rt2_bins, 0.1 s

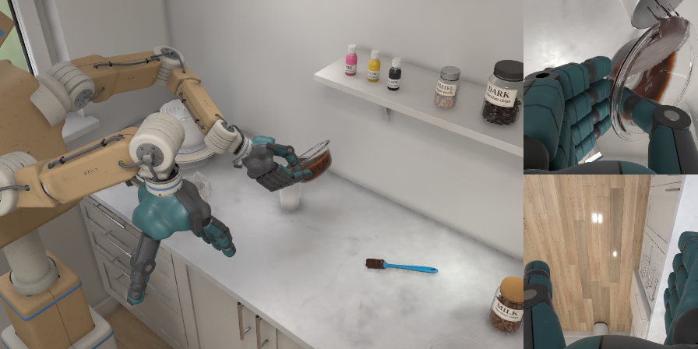R 634 68 469, -1 -1 -100, 0 100 -1, 156, tips 0 -96 181, 43 93 184, 14 93 184, -14 93 184, -43 93 184. L 415 685 214, 51 63 -59, -46 78 43, 0, tips 0 15 180, 43 -9 183, 14 -10 183, -14 -10 183, -43 -9 183. Camera 1253 -347 1207, -55 58 -60, 74 67 -3

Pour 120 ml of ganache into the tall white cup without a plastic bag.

0 128 128 128 128 128 128 0 128 128 128 128 128 128 128 128 128 128 128 128 128 128 128 128 128 128 127 126 127 255 128 128 128 128 128 128 128 128 128 128 128 128 128 128 128
